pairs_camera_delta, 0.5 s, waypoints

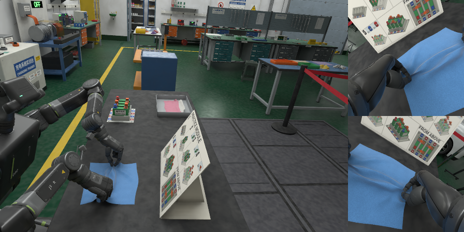R -278 316 889, -10 81 58, 99 7 8, 0, tips 16 41 122, 17 55 124, 6 45 63, -10 43 56, -22 42 51. L -285 229 1069, -9 96 28, -99 -7 -8, 0, tips 17 -38 124, 17 -51 123, 7 -45 63, -10 -43 56, -22 -42 51. Base. Camera 1513, 8 -90 -44

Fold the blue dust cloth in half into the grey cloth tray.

R: position x=+2 y=-25 z=-12 rotation rx=+0.0 ry=+0.0 rz=-0.1 thumb thumb_x=+1 thumb_y=+13 thumb_z=-4 index index_x=+2 index_y=-14 index_z=-5 middle middle_x=+0 middle_y=+1 middle_z=-1 ring ring_x=+0 ring_y=+1 ring_z=-1 little little_x=+0 little_y=+0 little_z=-1 | L: position x=+2 y=-25 z=-12 rotation rx=+0.0 ry=+0.0 rz=-0.1 thumb thumb_x=+4 thumb_y=-36 thumb_z=-19 index index_x=+6 index_y=+29 index_z=-18 middle middle_x=+0 middle_y=+0 middle_z=+0 ring ring_x=+0 ring_y=+0 ring_z=+0 little little_x=+1 little_y=+1 little_z=+1 | base forward=+0 left=+0 turn_left=+0.0
